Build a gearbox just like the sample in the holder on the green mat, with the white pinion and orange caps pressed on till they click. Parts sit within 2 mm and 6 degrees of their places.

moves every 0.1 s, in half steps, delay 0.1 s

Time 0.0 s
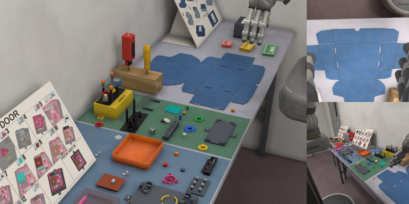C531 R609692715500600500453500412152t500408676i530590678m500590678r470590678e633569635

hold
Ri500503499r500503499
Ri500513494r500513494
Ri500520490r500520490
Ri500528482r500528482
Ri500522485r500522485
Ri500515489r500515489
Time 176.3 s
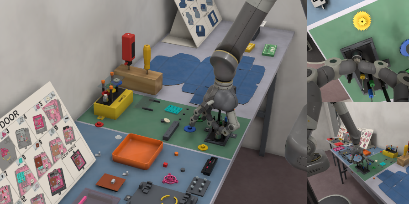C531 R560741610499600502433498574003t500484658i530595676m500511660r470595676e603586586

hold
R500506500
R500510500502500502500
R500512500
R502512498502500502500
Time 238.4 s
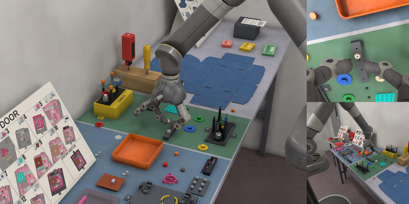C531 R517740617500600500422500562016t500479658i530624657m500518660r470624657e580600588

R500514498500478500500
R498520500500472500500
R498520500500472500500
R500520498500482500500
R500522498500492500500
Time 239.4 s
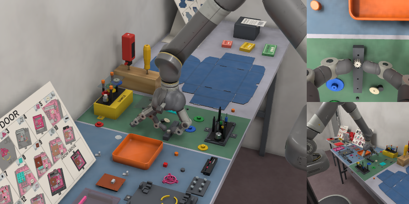C531 R517747616500600500410500543016t500479658i530624657m500518660r470624657e577603592

Rt500505500m500495500
hold
Rt500505500
Rt500504500m500495500
Rt500504500m500495500
Rt500504500m500495500
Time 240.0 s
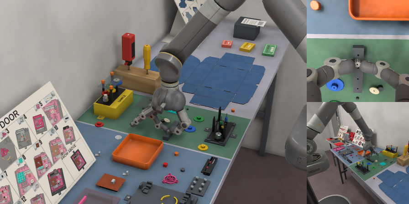C531 R517747616500600500410500543006t500484658i530624657m500513660r470624657e577603592

Rt500500499m500498499r500499501
Rt500501498i500494505m500496497r500494505
R504490500500502500500i500493506r500493506
R512468497500504500500t500504498i500493506m500495497r500492506
R539454493500510500500i500492506m500495498r500492506
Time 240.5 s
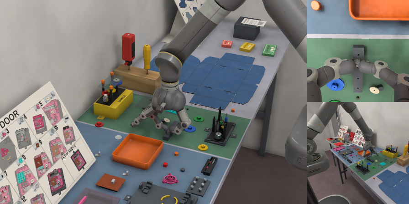C531 R517746616500600500410500544003t500485658i530620661m500511660r470620661e578603591

R577458489500520500500i500492506r500492506
R604466485500526500500i500492506m500494498r500492505
R616470480500530500500i500492505m500494497r500492505
R616472480500530498500i500492505r500492505
R610474482498528498500r500492505
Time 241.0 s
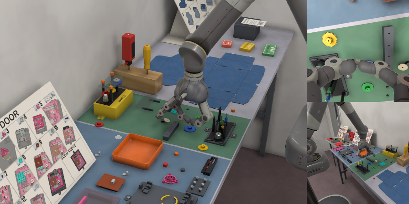C531 R539735613499600501420499561003t500485658i530610669m500511660r470608669e594589584

R588486486498522498500i500493504r500492505
R559504491498514498500r500493504
R528514496500508498500
R510508499i500497501r500497501
hold
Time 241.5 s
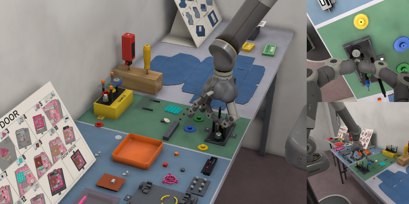C531 R559733609499600500433499574003t500485658i530600674m500511660r470598675e606583579

R500500500498500498500i500497501r500498500
Ri500496501r500498501
hold
hold
R500518498502500502500
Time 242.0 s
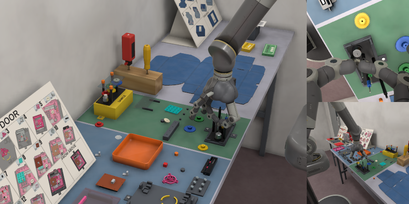C531 R559734609501600500433501574003t500485658i530595676m500511660r470595676e606583579

R498534498504500504500
R500532500
R502520502
R504514502
R502510500
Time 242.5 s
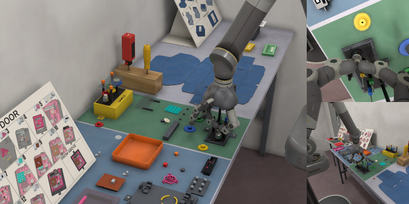C531 R559740609499600501433498574003t500485658i530594676m500511660r470595677e602585581

R500506500
hold
hold
hold
R500504500502500502500
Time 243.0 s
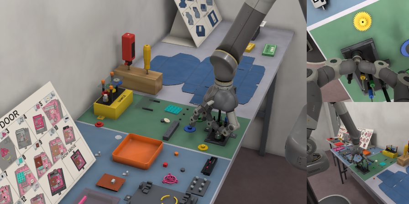C531 R560742609499600501433498574003t500485658i530594676m500511660r470595677e600586582

R502508500
R502510498502500502500
R500512498
R500516498502500500500
R500518500502500500500
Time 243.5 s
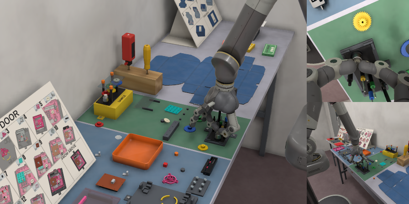C531 R560743609497600503433496574003t500485658i530594676m500512659r470595677e600586582

hold
R502514500
hold
hold
R502506500
R502500500500500500500
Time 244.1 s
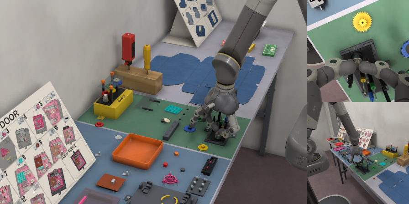C531 R560743609496600504433495574004t500485657i530594676m500512658r470595677e599586582

R502496500
R500492500
R500494500
R500496500
hold
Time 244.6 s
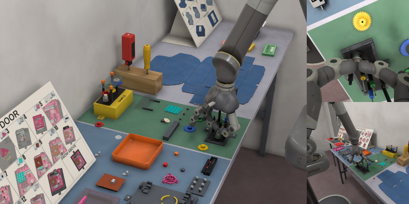C531 R560742609496600504433495574003t500485658i530594676m500511660r470595677e601585581

hold
R500504500
R500508500
hold
R500502500
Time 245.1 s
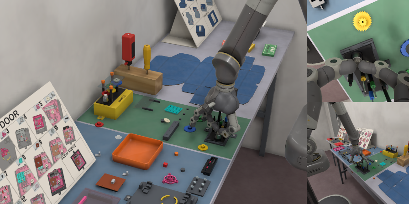C531 R560743609496600504433495574003t500485658i530594676m500511660r470595677e600586582

hold
hold
Rt500502499m500497499
Rt500500501m500499500
Rt500498500m500502500
Rt500497500m500503500
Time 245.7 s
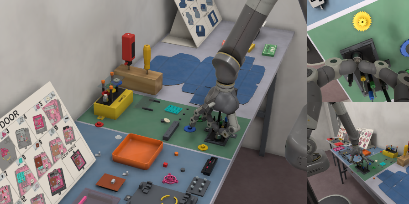C531 R560743609496600504433495574003t500485658i530594676m500511660r470595677e600586582

Rt500495500m500505500
Rt500497500i500502499m500505500r500502499
Ri500512494m500503500r500512493
Ri500517491r500517491
Ri500521488r500520488
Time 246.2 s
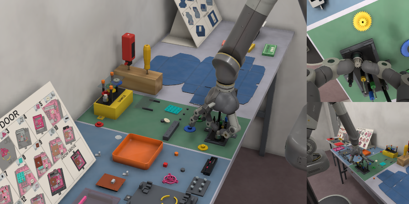C531 R560743609496600504433495574012t500481658i530600673m500517660r470600674e600586582

Ri500515490r500516489
Ri500512491r500513490
Ri500509493r500509492
Rr500506495
R492492501500498500500m500501500
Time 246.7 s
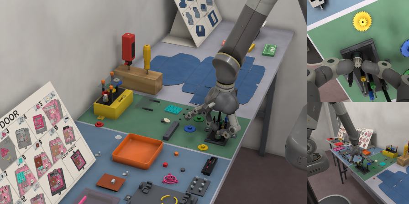C531 R560743609496600504433495574012t500481658i530623658m500517660r470622659e600586582

R480478502498496500500
R455472506496492500500
R425474509492486497500
R403478511490482497500
R390478512490480497500
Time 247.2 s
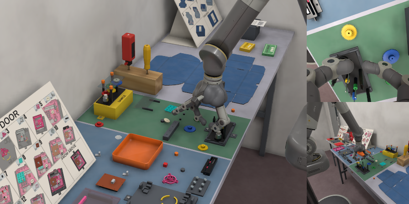C531 R547737611497600500427498568013t500481658i530624657m500517660r470624657e599586582

R386474514490480497500i500500499
R386474514488480497500
R386476514488478497500i500501499
R386476514490478497500i500505496
R386476512492480497500i500505496e441560533
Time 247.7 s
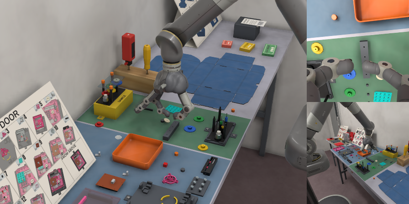C531 R516730614503599489415508552013t500481658i530621660m500517660r470624657e585596590

R388476512492482495500i500503497
R394478515492482495500
R405480512492482497500
R419484509492486497500i500503497
R437488507496490498500
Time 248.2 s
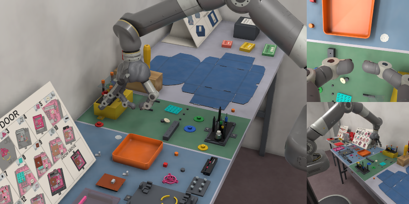C531 R488724617510598483408516535013t500481658i530622659m500517660r470624657e568616597

R457492504498492500500
hold
R498498502i500503497
hold
hold
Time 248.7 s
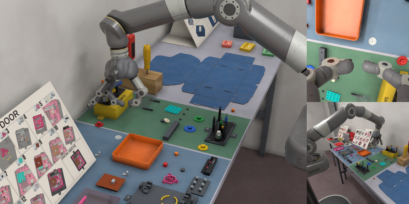C531 R480722618512598481406517530013t500481658i530623659m500517660r470624657e561626598

R498524500
R500550498
R500572498
R500578498
R502568498
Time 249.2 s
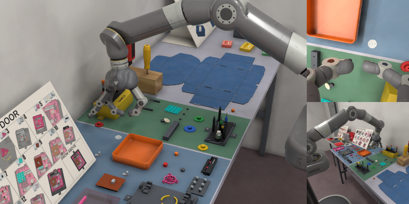C531 R480734618512598481406517530013t500481658i530622659m500517660r470624657e559630599

R500548498
R502528498
R506516499
R514506495
R525502492
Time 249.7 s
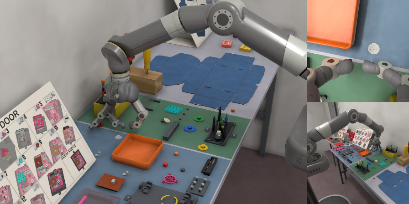C531 R482744617511598482406517530013t500481658i530622659m500517660r470625656e558633600

R529500489
R529500491
R529500491
R531500491
R531500489r500498502
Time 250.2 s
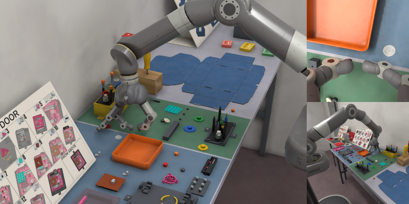C531 R489744614511598482406516530013t500481658i530622659m500517660r470626656e561627600

R529498489
R521488492
R514478495r500498502
R506466499r500499500
R502464500r500501499
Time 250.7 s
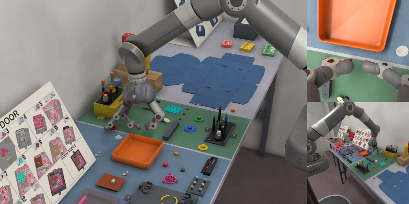C531 R495741612511598482406516531013t500481658i530622659m500517660r470624658e566620599

R500476500r500501499
hold
hold
R481504512504500502500
R460508525508500505500
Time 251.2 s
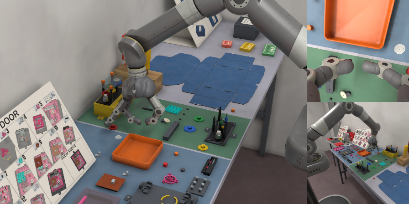C531 R495737613511598482406516531013t500481658i530622659m500517660r470625657e567617598

R436516539511500507500
R419520549515500509500
R415518551517500512500
R420518547517500512500
R437514537513500509500
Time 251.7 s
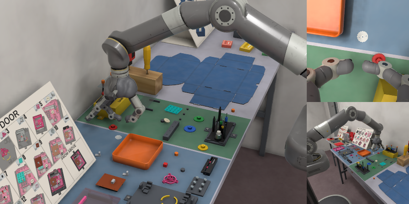C531 R475741625504600494405506532013t500481658i530622659m500517660r470625657e558630598

R458510526509500507500
R478504516507500507500
hold
hold
hold
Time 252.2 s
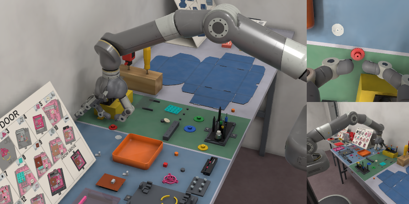C531 R467743630500600500405500532013t500481658i530622659m500517660r470625657e554639597

R498516500
R498532500
R500538500
R500528500
R500514500
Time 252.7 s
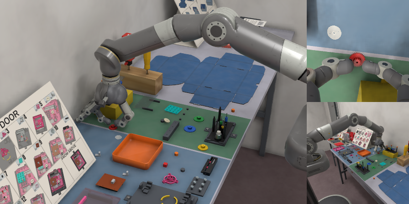C531 R467749629500600500405500532013t500481658i530622659m500517660r470625657e553642597

hold
hold
hold
Rt500504500i500503498m500496500
Rt500505500m500495500
Rm500495500
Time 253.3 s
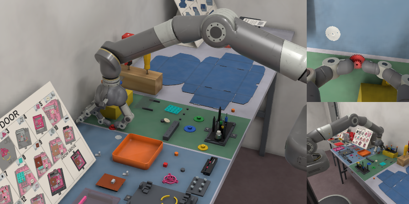C531 R467750629500600500405499532010t500482658i530623658m500516660r470625657e552643598

Rt500504500m500495500
Rt500500499i500500501m500498499r500499501
Rt500501498i500495504m500495497r500495504
R502498500i500493506r500493506
R504476500t500503498i500493506m500495497r500493506
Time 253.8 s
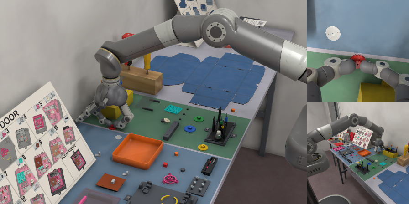C531 R467750629500600500405499532006t500484658i530621660m500513660r470622659e552643598

R510450499500498500500i500498502m500495498r500492506
R537432493500494500500t500504498i500499501r500492506
R567430490498492500500t500505498i500498501m500494497r500492506
R590444486498492498500i500496503m500493497r500492505
R602468483500490498500i500495503r500492505
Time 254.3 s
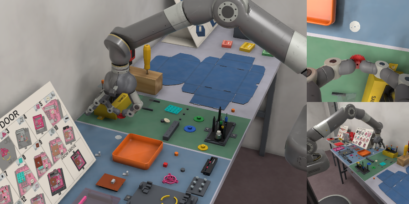C531 R480735627499600500404499527005t500484658i530613667m500513660r470610669e563621597

R612480480500488498500i500494504m500492496
R620478480498486498500t500505497r500493504
R624478481498486498500i500494504
R626480481498488498500e583430489
R624480479498488498500r500496502e584436485
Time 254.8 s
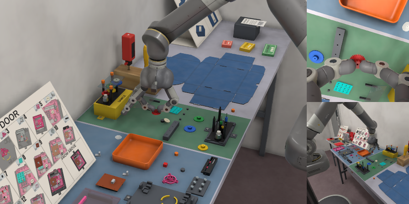C531 R509730623499600500401499516005t500484658i530606671m500513660r470601674e580602594

R624478479500486498500e582442477
R624480479500486498500
R622480481498488496500
R616480480498488496500r500498501
R608482481498488498500
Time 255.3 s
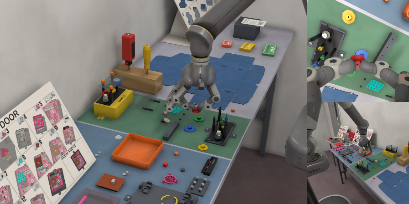C531 R543724617499600501400499504005t500484658i530604673m500513660r470598675e604586587

R584494485498490498500
R553510493
R524514498
hold
hold
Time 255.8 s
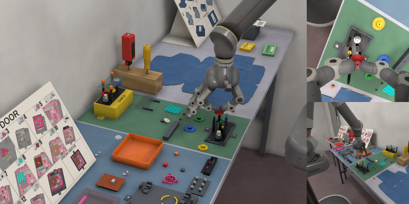C531 R560724614499600500400499498005t500484658i530604673m500513660r470597676e615581580

hold
R500524498500498500500
R500546496
R500542500502500502500
R500528502
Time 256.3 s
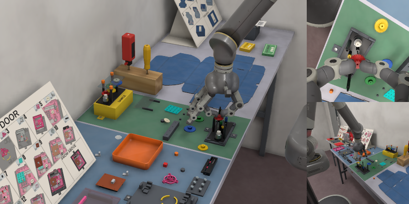C531 R560730614500600500400500497005t500484658i530604673m500513660r470597676e612582583

R500518500
R500512502
R500506502
hold
hold
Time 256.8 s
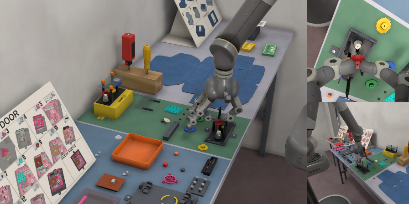C531 R560734614499600501400499497005t500484658i530604673m500513660r470597676e609584586

R500512500
R500522500
R500528500
R500526500
R500522500
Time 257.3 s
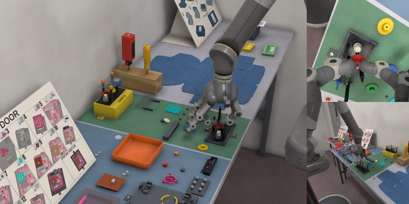C531 R560739614499600500400499497005t500484658i530604673m500513660r470597676e606585588

R500516500
R500508500
hold
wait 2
Rt500504498m500494497
Rt500501499m500498499
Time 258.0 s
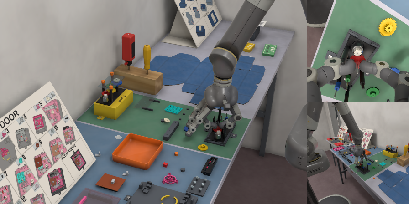C531 R560742614499600501400499497005t500484658i530604673m500513660r470597676e604587590

R500500500t500499500m500501500
Rt500497500m500502500
Rt500496500m500504500
hold
hold
Ri500510493r500514492
